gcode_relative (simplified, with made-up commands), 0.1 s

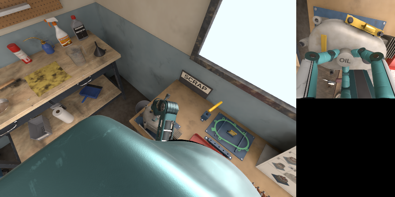R 338 226 141, -1 1 -100, -33 -95 0, 31, tips 0 -24 150, 20 11 150, -22 12 151. Base. Camera 77 49 864, 36 37 -86, 72 -69 0

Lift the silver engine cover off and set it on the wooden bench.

G91 G1 X-0.5 Y0.0 Z3.1 A0.0 B0.0 C0.0 S16.7
